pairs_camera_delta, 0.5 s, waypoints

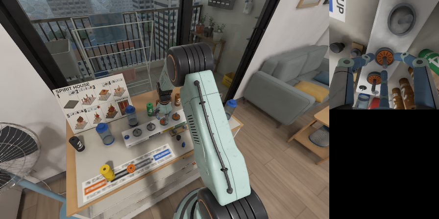R -3 60 878, 0 70 71, -32 -68 66, 51, tips 0 -34 146, 29 17 146, -28 17 146. Base. Camera 749, 0 -70 -71

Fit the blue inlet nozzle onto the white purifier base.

position x=+17 y=-12 z=-43 grip=+4 thumb thumb_x=+0 thumb_y=-2 thumb_z=+0 index index_x=+2 index_y=+1 index_z=+0 middle middle_x=-2 middle_y=+1 middle_z=+0 | base forward=+0 left=+0 turn_left=+0.0
